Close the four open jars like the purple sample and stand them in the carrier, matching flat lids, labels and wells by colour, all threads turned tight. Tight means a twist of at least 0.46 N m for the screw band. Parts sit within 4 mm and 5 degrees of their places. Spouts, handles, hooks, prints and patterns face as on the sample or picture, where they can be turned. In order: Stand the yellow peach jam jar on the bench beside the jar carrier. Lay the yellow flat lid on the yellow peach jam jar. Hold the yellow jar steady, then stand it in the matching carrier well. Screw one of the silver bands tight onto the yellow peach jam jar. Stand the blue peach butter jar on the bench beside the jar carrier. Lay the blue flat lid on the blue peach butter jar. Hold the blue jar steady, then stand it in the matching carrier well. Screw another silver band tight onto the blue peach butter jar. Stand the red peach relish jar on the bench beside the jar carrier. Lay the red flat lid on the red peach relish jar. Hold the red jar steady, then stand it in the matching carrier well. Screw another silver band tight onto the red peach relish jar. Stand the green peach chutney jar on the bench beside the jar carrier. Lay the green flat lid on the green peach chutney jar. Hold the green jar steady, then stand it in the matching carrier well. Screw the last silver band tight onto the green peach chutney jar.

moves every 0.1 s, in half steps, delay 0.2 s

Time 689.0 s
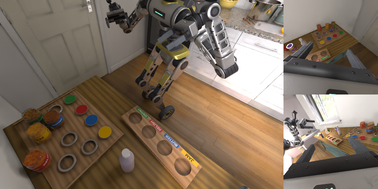C550 R471588461524507403404519478110e474636562 L527575382419550470482528594110e613606386

hold
R500494500 L500494500
R500480500e498482499 L500480500e500480500
R500464500e500464500 L500464500e500464500
R502454501e500454500 L500454500e500454500
R500454500e498456499 L500454500e501454498
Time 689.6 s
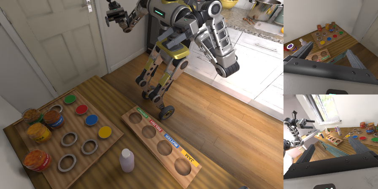C550 R470585461524507403404519478110e473635562 L527572382419550470482528594110e613604386

R500460500e502458501 L500460500e500460500
R500474500e507468504 L500474500e500476504
hold
hold
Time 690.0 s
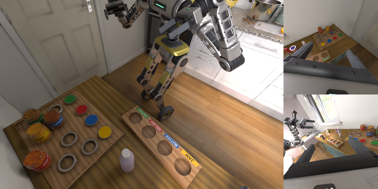C550 R471576461524507403404519478110e473625562 L527563382419550470482528594110e613594386

hold
hold
hold
B500500503
B500500515
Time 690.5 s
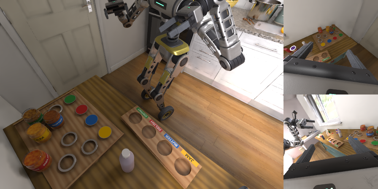C550 R471576461524507403404519478110e474623562 L527563382419550470482528594110e613593386

B500500532
R501500498 L503500499 B500500549
B500500559
R501500498 B500500562
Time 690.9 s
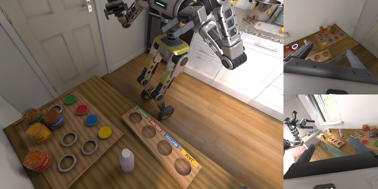C550 R472576457528507404405519473110e471623558 L532563381420550466478528593110e618593389

B500500558
B500500546
B500500529
B501500511
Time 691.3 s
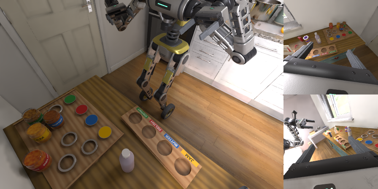C550 R481576443545507411412519457110e462623542 L554563379427549452461528588110e636594402

R498500504 L497500501 B508500501
B519500498
B531500499
B542500500
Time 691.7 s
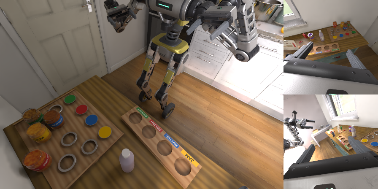C550 R483576439549507413414519453110e459623537 L559562379430549449457528586110e640593405

B551500501
B558500500
R499500497 B563500500
B566500500
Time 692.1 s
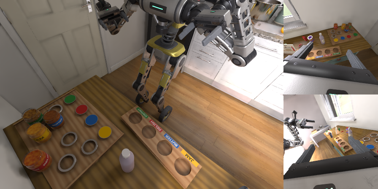C550 R472576426549507413414519453110e448623525 L548563366430549449457528586110e629593393

B566500500
B563500500
B559500500
B553500500
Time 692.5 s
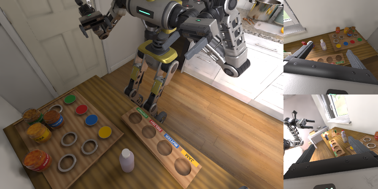C550 R453576405549507413414519453110e429623504 L529563345430550449457528586110e611593372

B545500500
B535500500
B524500500
B512500500
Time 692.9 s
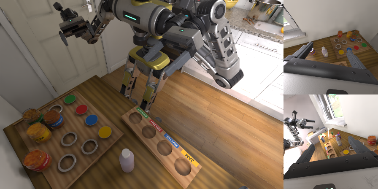C550 R437576388549507413414519453110e413623486 L513563327430550449457528586110e595593355

B503500506
B499500521
B499500538
L503500499 B500500547
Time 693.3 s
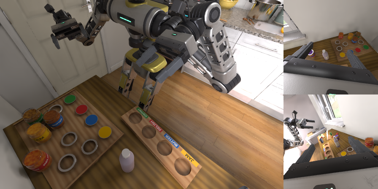C550 R433576383550507414414519452110e409623481 L509563323430550449457528586110e591593350

R501500498 B501500544
B501500531
L498500499
R497500501 L496500498 B500500502
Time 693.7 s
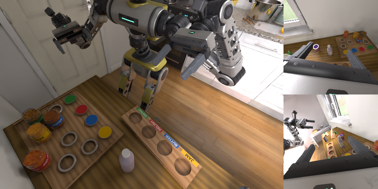C550 R442576375560507420421519442110e405623469 L525563324437549440446528580110e602594361

B500500501
B500500504
B500500505
B500500507
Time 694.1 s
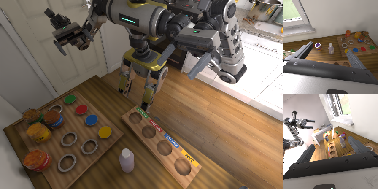C550 R443576373562507422422519440110e404623466 L527563325438550439444528578110e604593364

B500500509
B500500510
B500500511
B500500512
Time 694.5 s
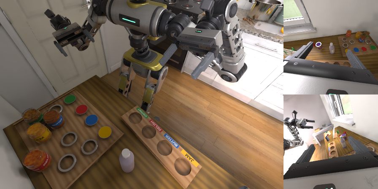C550 R444576372563507423423519439110e404623464 L529563325440550437443528577110e605593366

B500500514
B500500515
B500500515
B500500515
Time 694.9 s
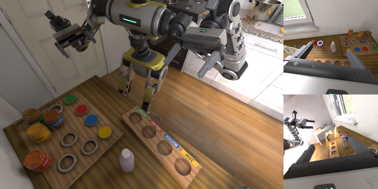C550 R447576369566507425426519436110e403623460 L534563326442550435440528575110e608593370

B500500516
B500500518
B500500518
B500500518
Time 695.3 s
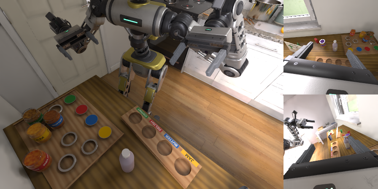C550 R450576367570507429429519432110e402623456 L539563328445550433437528572110e611593374

B500500518
B500500518
B500500517
B500500517
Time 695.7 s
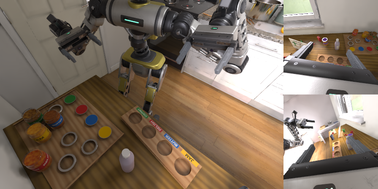C550 R455576364573507432433519429110e401623450 L545563330449550430433528569110e615593380

B500500517
B500500516
B500500516
B500500515
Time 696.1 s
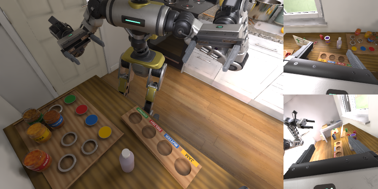C550 R459576361577507436436519425110e401623445 L551563332453550427429528565110e618593386

B500500514
B500500512
B500500511
B500500510
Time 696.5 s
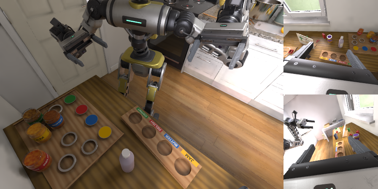C550 R462576359580507440440519422110e401623440 L556563334456550425426528562110e620593391

B500500510
B500500508
B500500506
B500500504
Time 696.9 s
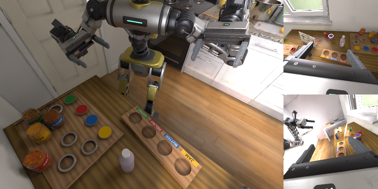C550 R465576358581507442442519421110e401623437 L559563336458550424424528559110e622593395

B500500503
hold
hold
hold
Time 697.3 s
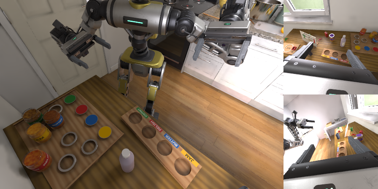C550 R466576358582507444443519420110e401623435 L561563336459550423424528558110e622593397

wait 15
B500500501
B500500503
B500500503
hold
hold
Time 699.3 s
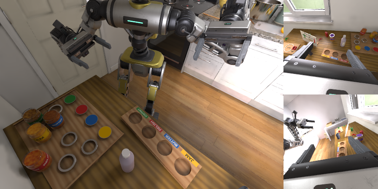C550 R467576357583507444444519419110e401623435 L561563337460550423423528558110e622593397

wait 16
B497500508
B493500523
B487500540
L503500504 B483499554
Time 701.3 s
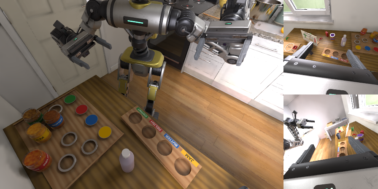C550 R468576357584507445445519419110e401623434 L563563338461550422422528557110e623593399

R502500501 L503500504 B480499563
R502500501 B479498567
B479499565
L500500500 B482499558
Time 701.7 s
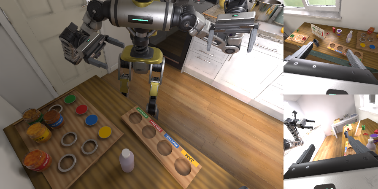C550 R484576360591507460459519411110e405623425 L581563357474550417414528543110e629593423

B486499546
B491499530
R496500498 L497500496
hold
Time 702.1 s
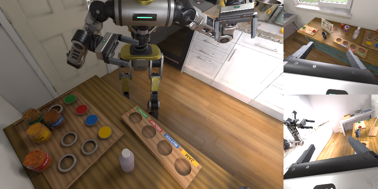C550 R499576365597507475474519405110e411623416 L595563378488549414408528529110e632594453

hold
hold
hold
hold
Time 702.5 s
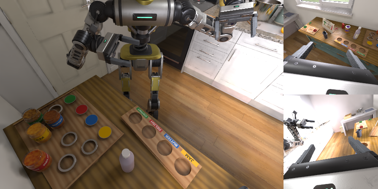C550 R499576365597507476475519405110e411623415 L595563378489550414408528528110e632593456

hold
R500504500 L500504500
R500516500e500516500 L500516500e500516500
R500534500e500534500 L500534500e500534500
R500548500e501546503 L500548500e497548501
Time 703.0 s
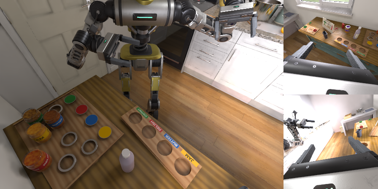C550 R499576365597507476475519405110e411623415 L595563378489550414408528528110e632594456

R500552500e500548509 L500552500e495554502
R500546500e500544504 L500548500e497548501
R500540500e500542500 L500542500e500540500
R500538500e499540497 L500538500e503538499
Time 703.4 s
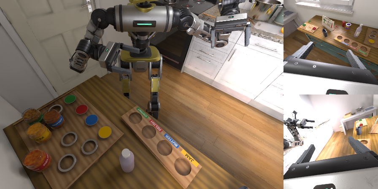C550 R499587365597507476475519405110e412632416 L595574378489550414408528528110e631603456

R500530500e498536490 L500530500e506528496
R500516500e499522488 L500514500e506512496
L500502500
hold
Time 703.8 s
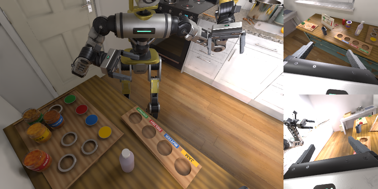C550 R499594365597507476475519405110e411641416 L595581378489550414408528528110e632611456

hold
hold
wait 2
R504504497501498503500
R508510493504498506500
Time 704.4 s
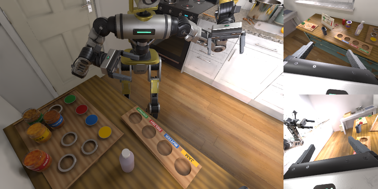C550 R499594365597507476475519405110e411642415 L595581378489550414408528528110e632611456

R512516490506496510500e488482479
R513524487509496513500e485472472
R514530480509496518500e483468467
R514538476509496522500e483462463
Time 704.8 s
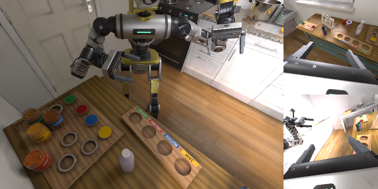C550 R501596364597512478476520405110e411640412 L595581378489550414408528528110e632612456

R508544470512498526500e481454462
R501552462514502529500e478448463
R491558455514506534500e477440462
R476562448515512537500e472434466
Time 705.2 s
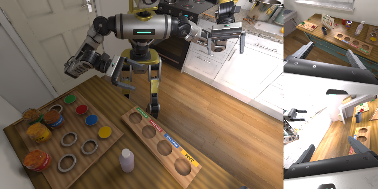C550 R504604359594528482475524406110e407632405 L595581378489550414408528528110e632611456

R457564439517516537500e471430472
R438564431518522540500e470426479
R418560426516528539500e471424486
R397554425516534539500e470424494
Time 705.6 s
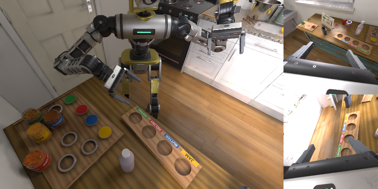C550 R499617348582554480461527412110e401618397 L595581378489550414408528528110e632612456

R375546423515540538500e470426503
R357536427514544536500e470430512
R345526435513546533500e471436519
R337516446511548528500e472442524
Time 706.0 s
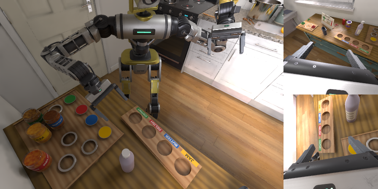C550 R477629332557577472434523428110e395602396 L595581378489550414408528528110e632612456

R333508460510550525500e475450528
R334504474508550520500e476458531
R342500487507548517500e477464533
R351498495507546512500e481470533 Le502500501
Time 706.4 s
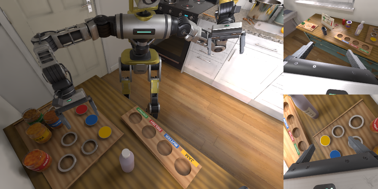C550 R442632320528589464410511458110e389589401 L595581378489550414408528528110e632612456

R366496505506542510500e487474531
R383498511505536509500e487486527
R401498516504532506500e490488524
R420500517504526504500
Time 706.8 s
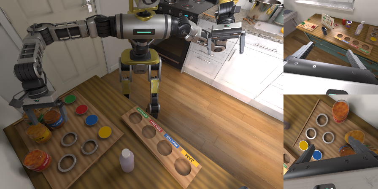C550 R410632319507593463400504491110e385583408 L595581378489550414408528528110e632612456

R442500514503520504500
R462500510501512503500
R479500505502506501500
hold
